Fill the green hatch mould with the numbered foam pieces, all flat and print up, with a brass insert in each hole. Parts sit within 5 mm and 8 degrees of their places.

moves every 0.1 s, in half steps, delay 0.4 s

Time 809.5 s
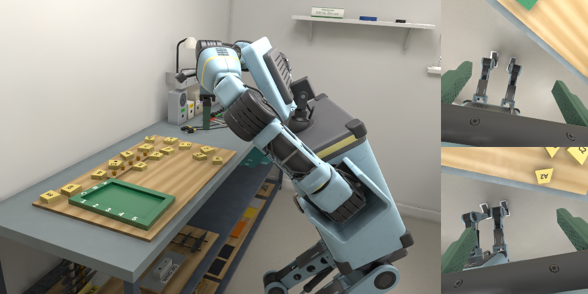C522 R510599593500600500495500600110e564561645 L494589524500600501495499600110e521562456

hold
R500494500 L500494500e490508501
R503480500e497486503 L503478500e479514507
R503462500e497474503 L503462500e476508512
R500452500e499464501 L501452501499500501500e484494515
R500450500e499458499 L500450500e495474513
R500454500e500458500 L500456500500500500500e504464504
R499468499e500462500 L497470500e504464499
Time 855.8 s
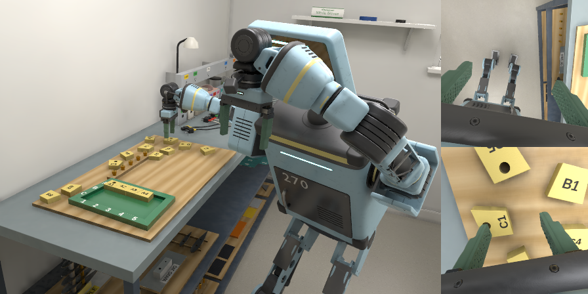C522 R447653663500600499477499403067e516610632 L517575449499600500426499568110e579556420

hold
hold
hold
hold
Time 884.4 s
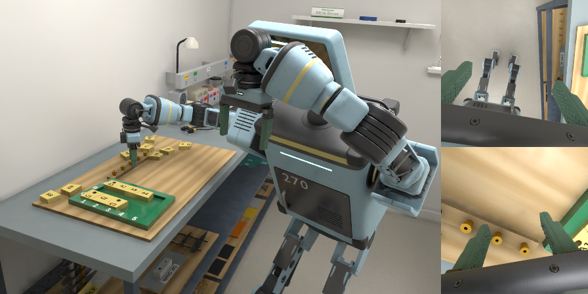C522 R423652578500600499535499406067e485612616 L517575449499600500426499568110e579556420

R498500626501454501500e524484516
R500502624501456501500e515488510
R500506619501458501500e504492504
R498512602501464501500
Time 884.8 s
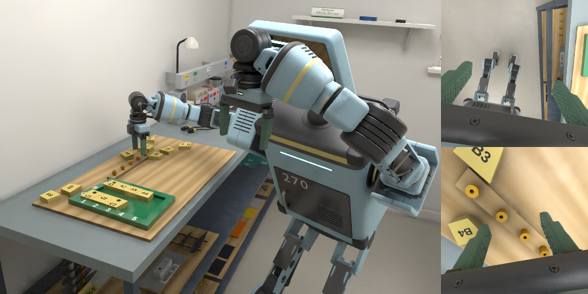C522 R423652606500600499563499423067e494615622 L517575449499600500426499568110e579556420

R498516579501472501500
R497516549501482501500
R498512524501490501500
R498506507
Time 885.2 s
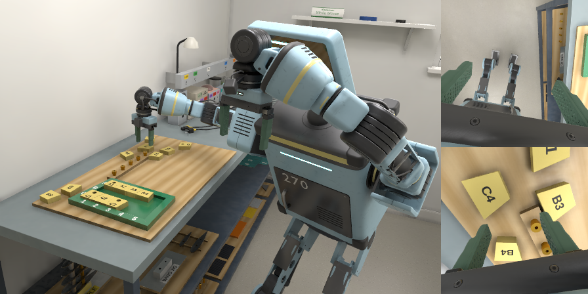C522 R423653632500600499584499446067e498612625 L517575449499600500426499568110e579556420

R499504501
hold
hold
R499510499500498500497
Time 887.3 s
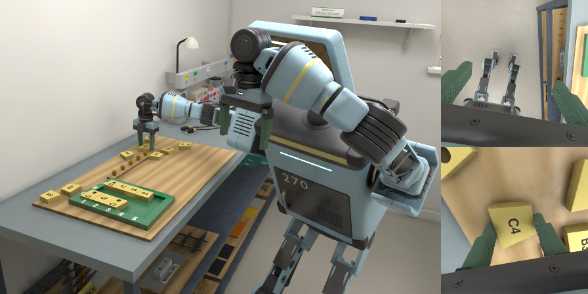C522 R423662642500600500591500458051e497613624 L517575449499600500426499568110e579556420

hold
R500502500500500500496
R500502500500500500509
R500502500500500500497
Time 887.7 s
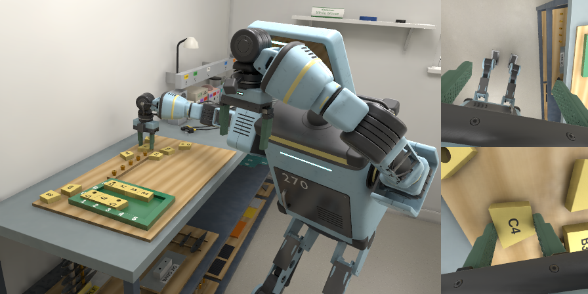C522 R423662642500600500591500458049e497613624 L517575449499600500426499568110e579556420

R500502500500500500496
R500500500500500500509
R500494500500500500497
R500482500
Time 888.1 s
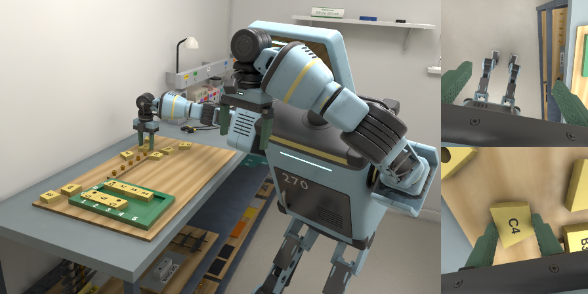C522 R423662642500600500591500458047e497613624 L517575449499600500426499568110e579556420

R500470500
R500462497500500500496
R502460484500496500509
R504462466500488500500
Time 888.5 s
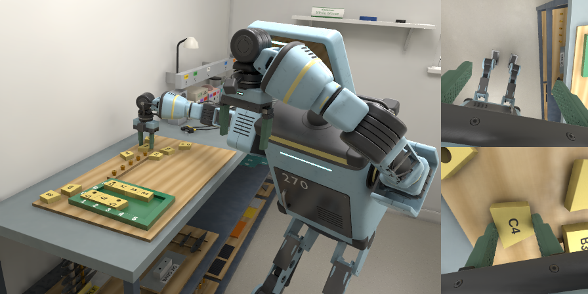C522 R423661642500600500591500458046e497613624 L517575449499600500426499568110e579556420

R506470439500480500500
R509482411499470499500
R510492391500464497500
R510498380500460500500
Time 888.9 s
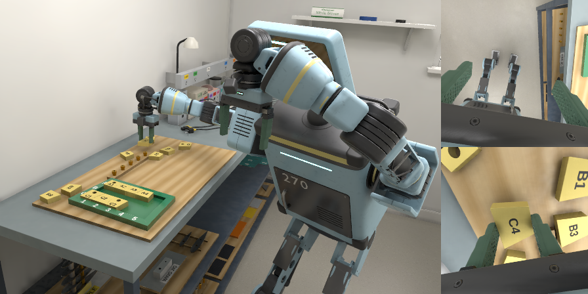C522 R423653640499600500591501460045e497611624 L517575449499600500426499568110e579556420

R512500376499458499500
R513500374499458499500
R512500373499458499500
R512500376497458500500
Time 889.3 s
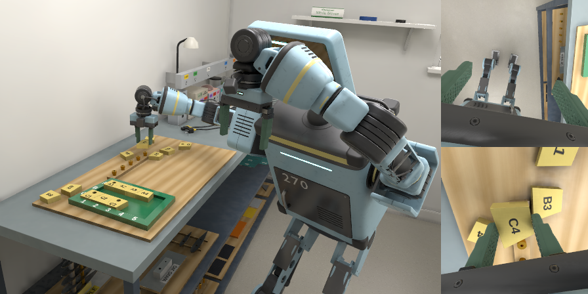C522 R425650620500600501598500482046e499612625 L517575449499600500426499568110e579556420

R512500373497458500500
R510500374500460500500
R512500376500460500500
R512500376500458500500
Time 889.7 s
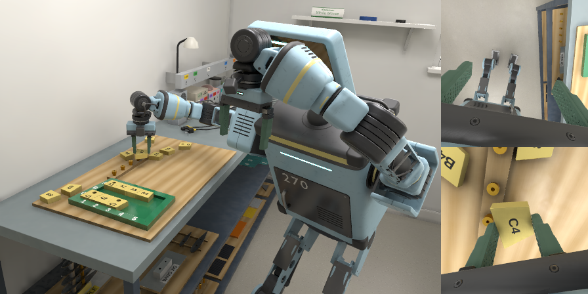C522 R427650593500600501599500513046e496612623 L517575449499600500426499568110e579556420

R512500376499458499500
R512500376499458499500
R510498374499458501500
R512498376499460501500
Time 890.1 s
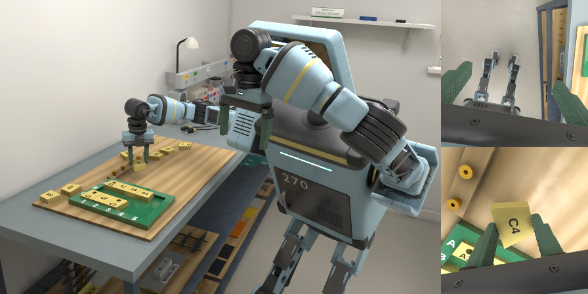C522 R430650565500600501590500543046e486609617 L517575449499600500426499568110e579556420

R513500377499460501500
R511504379499460499500
R510508388499464499500e454476414
R508512407500470500500e466488427
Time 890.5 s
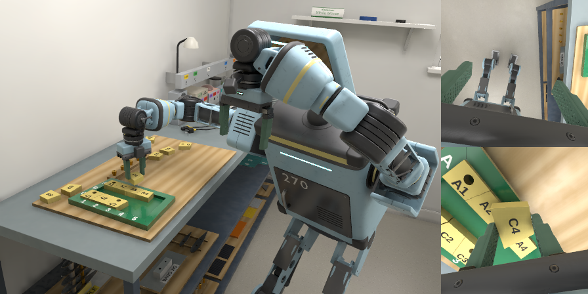C522 R432650538500600500572500569046e473602605 L517575449499600500426499568110e579556420

R506514436499478501500
R504512466499488501500
R502508487
R499504496500498500500
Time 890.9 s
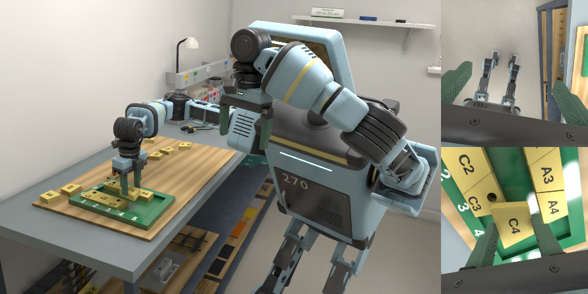C522 R435651513501600500550499587046e462595586 L517575449499600500426499568110e579556420

hold
R500500500
hold
hold
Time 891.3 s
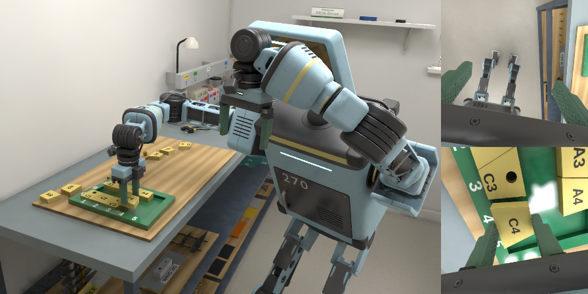C522 R435653506500600500543500590046e459594579 L517575449499600500426499568110e579556420

hold
R500498503
hold
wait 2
R501510499
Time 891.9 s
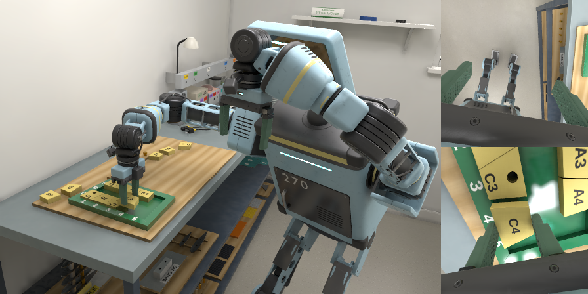C522 R435653506500600500542500591046e459594578 L517575449499600500426499568110e579556420

R501518499
R500522500
R497522500
R496520498
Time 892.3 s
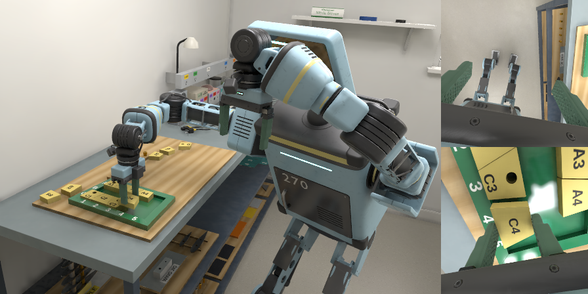C522 R435653506500600500542500591046e459594579 L517575449499600500426499568110e579556420

R494518497
R496514498
R499508499500500500515
hold
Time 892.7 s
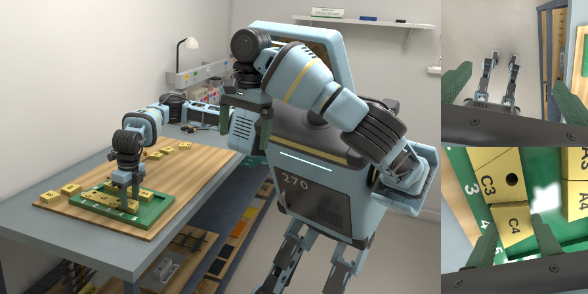C522 R435658506500600500542500591046e459595578 L517575449499600500426499568110e579556420

R500500500
hold
hold
hold
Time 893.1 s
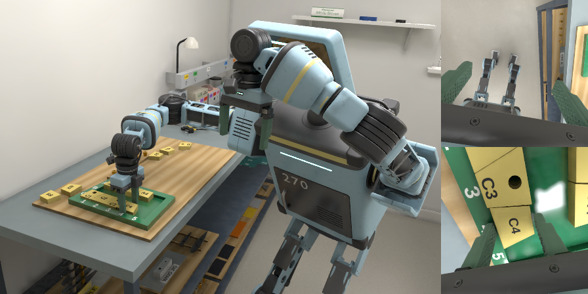C522 R434660506500600500542500591059e459596578 L517575449499600500426499568110e579556420

R500490500
R501478501
R501470507
R504468518500504500507
R510472546500512500500
R515478574500518500500
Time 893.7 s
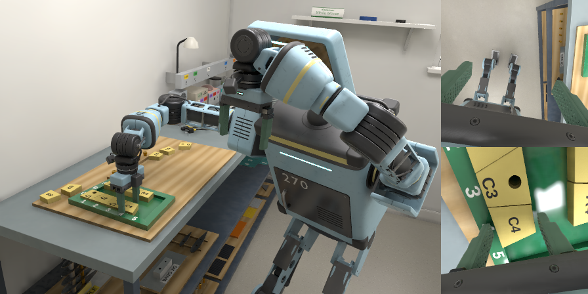C522 R434660506500600500542500591061e459595578 L517575449499600500426499568110e579556420

R520488602500524500500
R527496621500528500500
R529500629499530499500
R529500632501530499500e582546601
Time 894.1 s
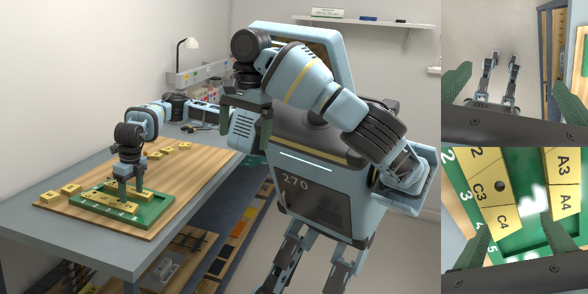C522 R436653513500600500547500588068e461594583 L517575449499600500426499568110e579556420

R528500631501530499500e590540588
R526502632501532499500e596542577
R528502634501532499500e603542570
R529500632500530500500e605536558
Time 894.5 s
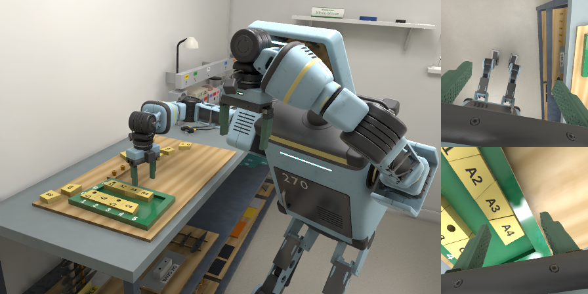C522 R442651539500600499565501576068e473602605 L517575449499600500426499568110e579556420

R529500632500530500500e606514551
R529500632501532499500e605498544
R528500631501532499500
R526502632500532500500
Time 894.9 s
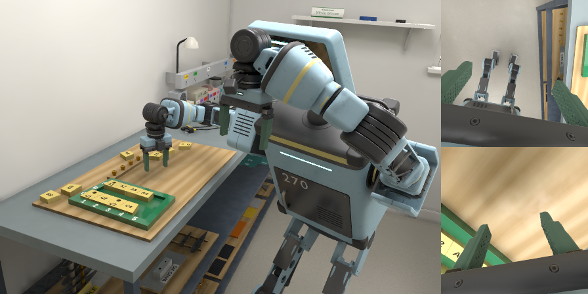C522 R448652568500600499581500559068e494612622 L517575449499600500426499568110e579556420

R527502629500530500500
R528500631501530499500
R528500631503530500500
R528502631501532501500
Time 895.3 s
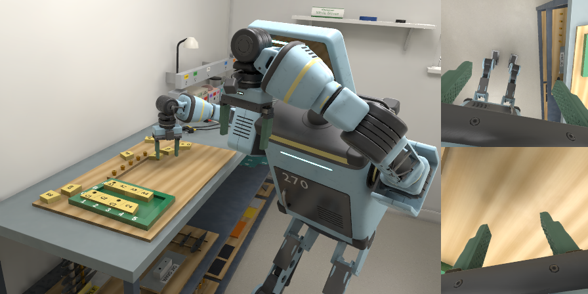C522 R454651596500600499593500538068e517614632 L517575449499600500426499568110e579556420

R527504629500532500500
R525506625501530499500
R521512607501524499500
R518516582503520500500
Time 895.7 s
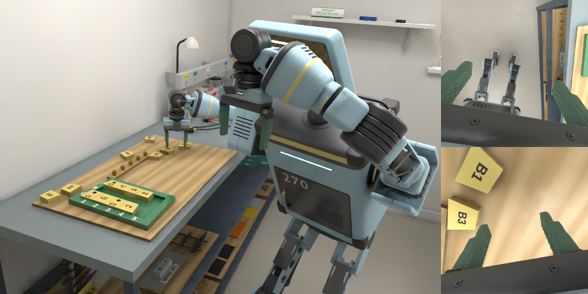C522 R460652622500600499598500518068e532616634 L517575449499600500426499568110e579556420

R511516553501512501500
R505514526501506501500
R500508508
hold
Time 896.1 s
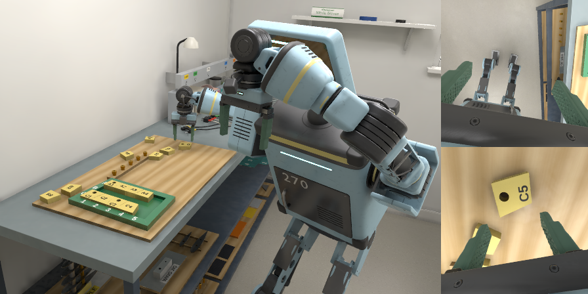C522 R466653650501600499600499495068e539614635 L517575449499600500426499568110e579556420

hold
hold
hold
hold
